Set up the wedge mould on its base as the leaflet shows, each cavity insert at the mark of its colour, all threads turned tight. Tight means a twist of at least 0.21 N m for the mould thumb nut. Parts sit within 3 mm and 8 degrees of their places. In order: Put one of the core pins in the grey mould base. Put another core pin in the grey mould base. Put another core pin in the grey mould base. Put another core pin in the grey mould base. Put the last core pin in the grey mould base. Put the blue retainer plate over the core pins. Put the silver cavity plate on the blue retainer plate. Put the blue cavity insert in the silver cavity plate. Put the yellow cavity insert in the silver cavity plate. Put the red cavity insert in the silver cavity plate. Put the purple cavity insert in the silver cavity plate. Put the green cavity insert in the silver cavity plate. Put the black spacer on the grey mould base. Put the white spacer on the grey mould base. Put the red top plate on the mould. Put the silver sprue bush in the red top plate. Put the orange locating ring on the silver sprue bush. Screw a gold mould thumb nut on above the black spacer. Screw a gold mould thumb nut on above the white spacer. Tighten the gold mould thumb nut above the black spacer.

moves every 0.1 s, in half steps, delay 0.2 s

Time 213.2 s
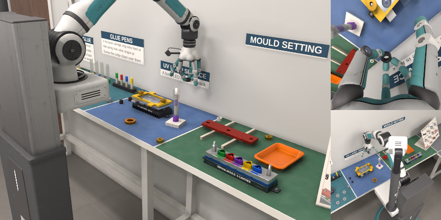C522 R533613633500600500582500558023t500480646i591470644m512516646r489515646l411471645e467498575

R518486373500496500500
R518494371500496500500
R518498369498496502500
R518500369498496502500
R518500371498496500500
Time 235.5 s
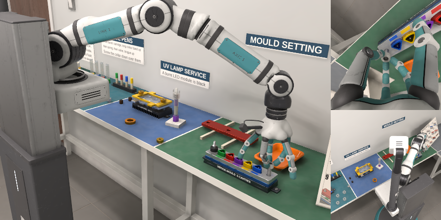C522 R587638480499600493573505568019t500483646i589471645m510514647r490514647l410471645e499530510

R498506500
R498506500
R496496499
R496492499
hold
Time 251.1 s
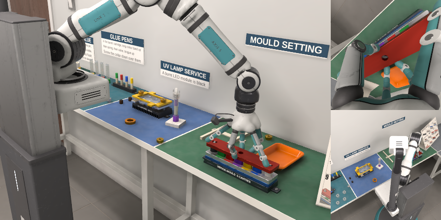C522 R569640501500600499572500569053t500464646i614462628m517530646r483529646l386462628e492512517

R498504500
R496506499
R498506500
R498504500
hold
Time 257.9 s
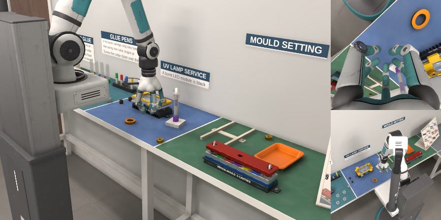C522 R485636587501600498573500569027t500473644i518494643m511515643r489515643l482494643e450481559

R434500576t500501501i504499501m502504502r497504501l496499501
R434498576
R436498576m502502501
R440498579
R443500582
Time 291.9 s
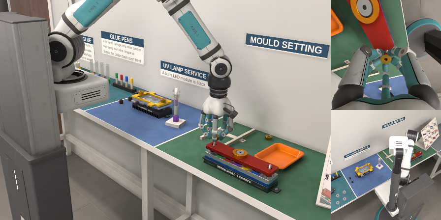C522 R549634520500600500415500552025t500480646i519494646m512516645r488517645l481494646e481497527

R496496501t500509495m492491494r508491494l513503493
hold
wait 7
R498500498
R498504498
R498508498
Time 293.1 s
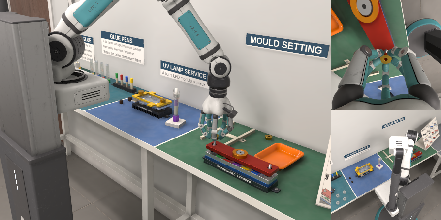C522 R549634520500600500415500552025t500480645i519494646m512516645r488517645l481493645e481497527

R496508497
R496508499m493490494l512504494
R496508499
R498508500
R498508500
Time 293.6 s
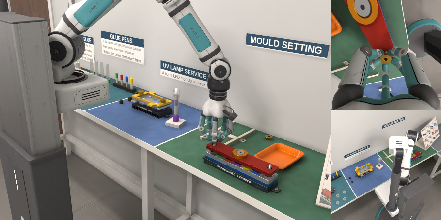C522 R549637520500600500415500552025t500480645i519494646m512516645r488517645l481493645e482498526

R498506500
R498498500
hold
hold
hold
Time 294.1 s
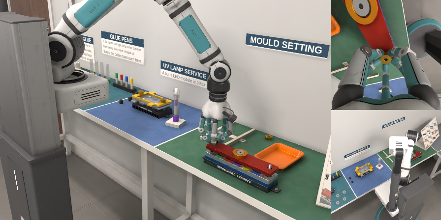C522 R549638520500600500415500552025t500480645i518494646m512516645r487517645l481494646e482498526

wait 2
R498498500500524500500
R498498500500550500500
R498498500500574500500
R498498500500594500500
R498498500500602500500
R498498500500604500500
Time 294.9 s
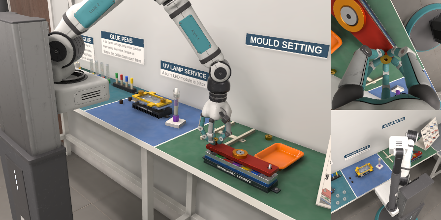C522 R549638520500600500445500584025t500480645i518494646m512516645r488517645l481494646e482498526

R498498500500604500500t500508496l513502493
R498498500500604500500
R498498500500604500500
R498498498500604500500
R498498498500604500500
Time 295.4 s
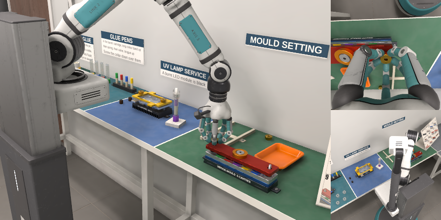C522 R549638520500600500530500595025t500480645i519494646m512516646r488517645l481494645e482499526

R498498500500604500500
R498498500500604500500
R498498498500604500500
R498498498498604500500i486505492m491491494r507490494l512502494
R498498498498604500500
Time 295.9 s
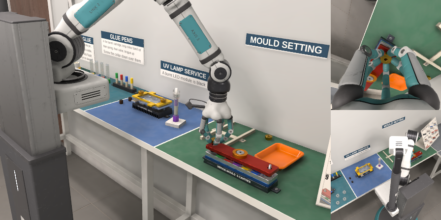C522 R549638520499600500599500517025t500480645i519494646m513516646r488517645l481494645e483499526

R498498498500604498500
R498498498500604498500
R498498498500604500500
R498498498500604500500
R498498498500604500500
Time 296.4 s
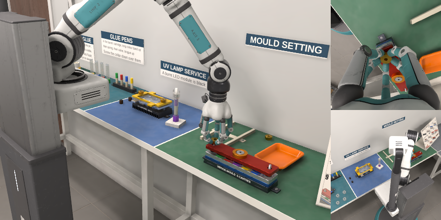C522 R549638520500600500575500434025t500480645i519494646m512516646r488517645l481493645e482498526

R498498498500604500500
R498498498500604500500
R496498497500604500500
R496498497500604500500
R496498497500604500500
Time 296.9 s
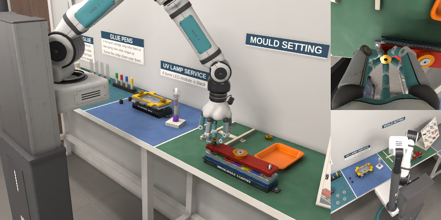C522 R549638520500600500486500401025t500480645i519494646m512516645r488517645l481493645e483499526

R496498497500604500500
R498498498500604500500
R498498500498604500500
R496498499498572500500
R498498500500530500500
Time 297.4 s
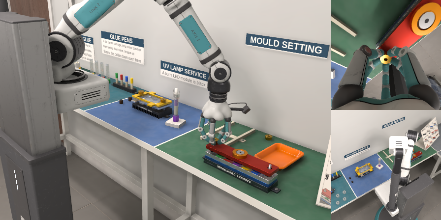C522 R549638520500600500406500467025t500480645i518494646m512516645r487517645l481493645e483499526

hold
hold
R496498497500488500500t500506497i491503495m495494496r505494496l509502496
R496498497500476500500t500501499i498501499m499498499r501499499l502500499
R498498500500472500500t500499500i500499500m501500500r500501500l500501500
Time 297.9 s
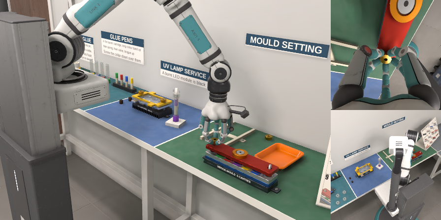C522 R549638520500600500401500489025t500480645i519494646m512516645r487517645l481493645e483499526

R498500500500468500500i501499500m501500500l499501500
R496500499500442500500t500499500m501500500r500501500
R496500499500414500500t500499500i501499500m501501500l499500500
R498498500500402498500t500496500i503498500m503503500r498503500l497499500
R498498500500398498500t500494500i506498500m504505500r498504500l494499499
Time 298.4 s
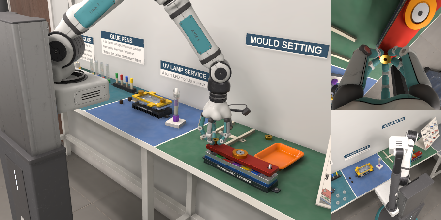C522 R549638520500600500410500456028t500478646i521494646m512518646r486518646l479492646e483499526

R498498500500398500500i506498500l495499500
R498498500500400500500t500497501m502503501r498503501
R498498500500400500500m501502501l498500501
R498498500500400500500
R498498500500398500500
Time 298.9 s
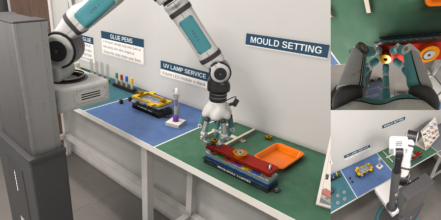C522 R549638520500600500493500400040t500471646i527491646m516523646r484522646l474491646e483499526

R498498500500396500500r500501500
R496498499500394500500m501500500
R496498499500394500500
R498496500500394500500
R498496500500394500500
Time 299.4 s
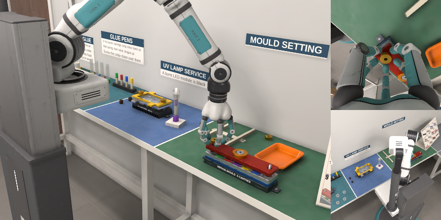C522 R549638520500600500580500439041t500471647i527491646m517523647r483523646l473491647e483499526

R498498500500394500500
R498498500500394500500
R498498500500396500500
R498498500500398500500
R498498500500400500500
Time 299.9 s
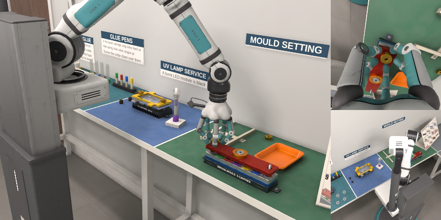C522 R549638520500600500597500526042t500471647i527491646m517523647r483523646l473491647e483499526

R498498500500400500500
R498498500500398500500
R498498502500398500500
R498498502500400498500
R496498499500400498500
